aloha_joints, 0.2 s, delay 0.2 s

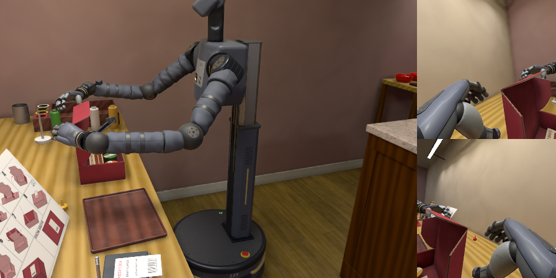R joints 46 20 -21 60 103 -57 -41, 691 -107 995, 7 78 -62, 70 40 59, 67, tips 15 6 125, 21 88 125, 4 87 125, -12 88 122, -27 90 109. L joints 43 36 -23 59 119 -59 -47, 674 241 995, 14 -77 -62, -73 34 -60, 67, tips 15 -6 124, 21 -88 125, 4 -88 125, -12 -88 122, -27 -90 109. Torso joints 715. Base. Camera 554 1522 1480, -28 -88 -37, -96 29 2
[0.754, 0.626, -0.394, 1.034, 2.075, -1.035, -0.827, 0.70, 0.015, -0.006, 0.124, 0.021, -0.088, 0.125, 0.004, -0.088, 0.125, -0.012, -0.088, 0.122, -0.027, -0.090, 0.109, 0.797, 0.355, -0.359, 1.039, 1.799, -1.002, -0.720, 0.70, 0.015, 0.006, 0.125, 0.021, 0.088, 0.125, 0.004, 0.087, 0.125, -0.012, 0.088, 0.122, -0.027, 0.090, 0.109, 0.715, 0.000, 0.000, 0.000]

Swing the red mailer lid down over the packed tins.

[0.743, 0.623, -0.407, 1.075, 2.057, -1.012, -0.792, 0.70, 0.015, -0.006, 0.124, 0.021, -0.088, 0.125, 0.004, -0.088, 0.125, -0.012, -0.088, 0.122, -0.028, -0.090, 0.109, 0.755, 0.354, -0.372, 1.127, 1.765, -0.945, -0.662, 0.70, 0.015, 0.006, 0.125, 0.021, 0.088, 0.125, 0.004, 0.088, 0.125, -0.012, 0.088, 0.122, -0.027, 0.089, 0.109, 0.715, 0.000, 0.000, 0.000]
